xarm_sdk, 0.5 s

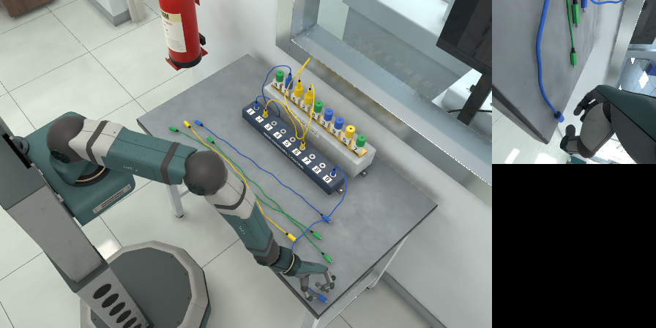R 366 -607 833, -21 -74 -64, 96 -27 0, 13, tips 17 27 106, 17 66 108, 7 43 74. Base. Camera -70 -766 2125, 38 42 -82, 73 -68 -1
arm.set_servo_cartesian([366.1, -606.6, 833.2, -179.9, 50.1, 74.4])
arm.set_gripper_position(112)
arm.move_thumb(17.1, 27.3, 106.4)
arm.move_index(17.4, 66.4, 107.6)
arm.move_middle(6.6, 43.4, 74.1)
base.move(0.0, 0.0, 0.0)

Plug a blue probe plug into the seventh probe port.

arm.set_servo_cartesian([365.3, -607.9, 801.3, -179.9, 50.1, 74.5])
arm.move_thumb(17.3, 27.6, 106.4)
arm.move_index(17.1, 66.9, 107.5)
arm.move_middle(6.6, 43.4, 73.5)
